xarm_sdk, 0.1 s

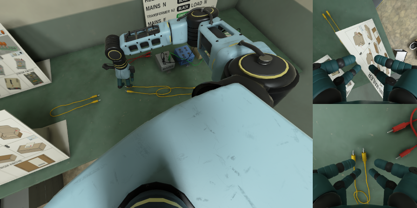R 463 -147 50, -1 0 -100, 70 -71 -1, 33, tips 19 -24 109, 19 24 109, -19 17 131, -19 -17 131. L 460 331 327, -1 0 -100, -67 74 0, 32, tips 19 24 109, 19 -24 109, -19 -17 131, -19 17 131. Base. Head -40 68. Camera 98 -36 592, 29 -25 -93, -64 -76 0
right.set_servo_cartesian([463.2, -146.9, 50.5, -179.7, 0.4, 44.8])
right.set_gripper_position(248)
right.move_thumb(18.6, -24.3, 108.9)
right.move_index(18.6, 24.4, 109.3)
right.move_middle(-18.6, 16.9, 130.8)
right.move_ring(-18.6, -16.6, 131.1)
left.set_servo_cartesian([460.2, 331.4, 327.5, 179.9, -0.3, -137.7])
left.set_gripper_position(243)
left.move_thumb(18.6, 23.9, 109.4)
left.move_index(18.6, -24.2, 109.2)
left.move_middle(-18.6, -16.7, 130.9)
left.move_ring(-18.6, 16.7, 131.0)
base.move(0.0, 0.0, 0.0)
head.move(-40.1, 67.6)

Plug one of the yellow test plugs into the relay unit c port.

right.set_servo_cartesian([462.8, -146.1, 45.0, -179.8, 0.0, 44.9])
right.move_index(18.6, 24.5, 109.4)
right.move_middle(-18.6, 17.1, 130.9)
left.set_servo_cartesian([460.3, 331.6, 327.3, 179.9, -0.4, -137.7])
left.move_thumb(18.6, 24.0, 109.5)
left.move_index(18.6, -24.4, 109.3)
left.move_middle(-18.6, -16.3, 130.9)
base.move(0.0, 0.1, 0.0)
